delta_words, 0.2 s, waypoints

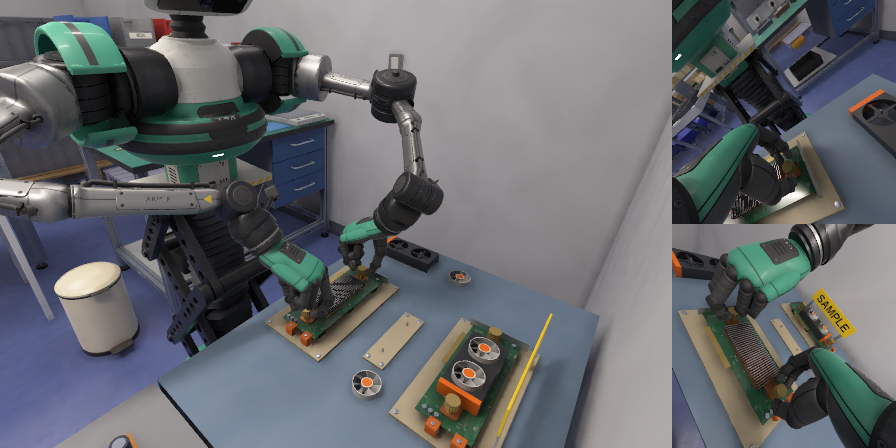R -50 420 477, -1 100 0, 97 1 -23, 22, tips 15 29 124, 24 66 125, 6 66 125, -10 42 58, -22 41 52. L 60 418 597, 1 100 0, 79 0 -61, 22, tips 15 -28 124, 24 -66 125, 6 -66 125, -10 -42 58, -22 -41 52. Base. Camera 471, 0 47 88, 100 -1 0

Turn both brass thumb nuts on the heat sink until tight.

R right 1 up 1 near 1 ccw 23 open 3t500498500i500500500m500502500r500499505l501499504 L away 1 ccw 24 tipleft 1 open 3t500501500i500498500m500498500r500501504l500501505 B500500500
